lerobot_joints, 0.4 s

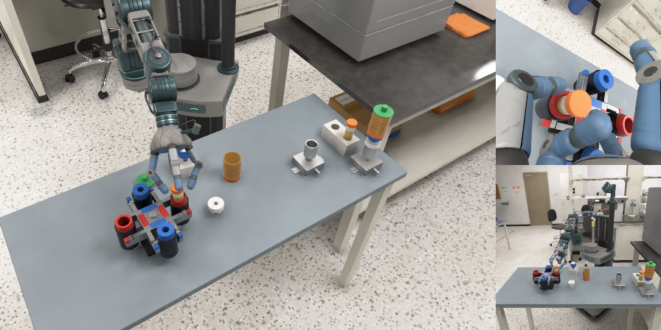R joints 47 -85 24 94 9 13 96, 682 209 170, 69 35 -64, 45 -90 -1, 47, tips 0 -33 157, 93 0 158, 0 33 157, 23 0 99. Torso joints 500. Base. Camera 1386 514 1055, -68 -11 -73, -21 98 4
{"j1.pos": 47.3, "j2.pos": -85.0, "j3.pos": 23.7, "j4.pos": 93.6, "j5.pos": 8.6, "j6.pos": 12.9, "j7.pos": 95.6, "grip.pos": 29, "thumb_x.pos": 0.0, "thumb_y.pos": -33.0, "thumb_z.pos": 157.4, "index_x.pos": 93.2, "index_y.pos": 0.0, "index_z.pos": 157.6, "middle_x.pos": 0.0, "middle_y.pos": 33.2, "middle_z.pos": 157.5, "ring_x.pos": 23.4, "ring_y.pos": 0.0, "ring_z.pos": 98.6, "t1.pos": 499.6, "forward.pos": 0.0, "left.pos": 0.0, "turn_left.pos": 0.0}

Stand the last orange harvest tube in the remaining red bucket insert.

{"j1.pos": 45.7, "j2.pos": -84.5, "j3.pos": 18.5, "j4.pos": 91.8, "j5.pos": 9.2, "j6.pos": 19.8, "j7.pos": 94.5, "grip.pos": 29, "thumb_x.pos": 0.0, "thumb_y.pos": -33.7, "thumb_z.pos": 157.5, "index_x.pos": 93.1, "index_y.pos": 0.0, "index_z.pos": 157.6, "middle_x.pos": 0.0, "middle_y.pos": 33.5, "middle_z.pos": 157.5, "ring_x.pos": 23.3, "ring_y.pos": 0.0, "ring_z.pos": 99.1, "t1.pos": 499.7, "forward.pos": 0.0, "left.pos": 0.0, "turn_left.pos": 0.0}
